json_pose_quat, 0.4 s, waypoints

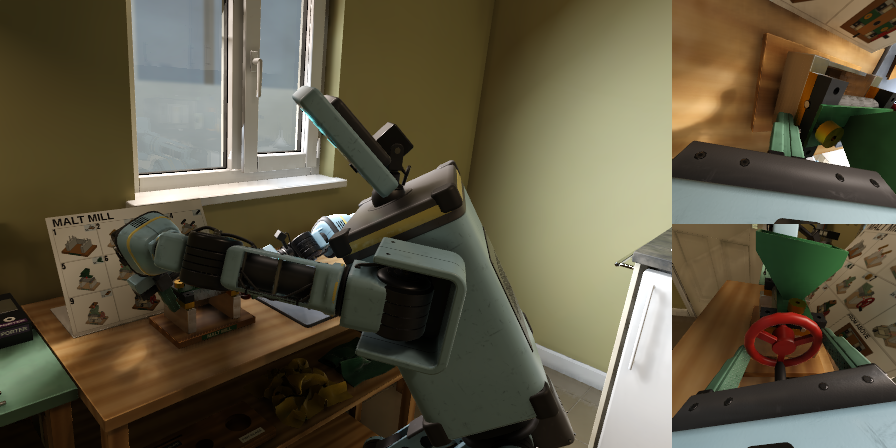R 518 -156 100, 61 73 -32, 79 -49 38, 99. L 627 17 86, -22 -36 -91, -47 -77 42, 0. Base. Camera 32 978 627, 20 -94 -28, -97 -23 7
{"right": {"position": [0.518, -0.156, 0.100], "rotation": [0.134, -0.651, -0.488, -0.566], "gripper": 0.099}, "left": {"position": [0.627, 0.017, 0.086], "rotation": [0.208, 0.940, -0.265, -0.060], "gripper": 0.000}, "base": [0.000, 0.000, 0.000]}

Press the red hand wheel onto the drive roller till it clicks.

{"right": {"position": [0.526, -0.143, 0.101], "rotation": [0.134, -0.651, -0.487, -0.567], "gripper": 0.089}, "left": {"position": [0.626, 0.015, 0.085], "rotation": [0.208, 0.939, -0.266, -0.061]}}
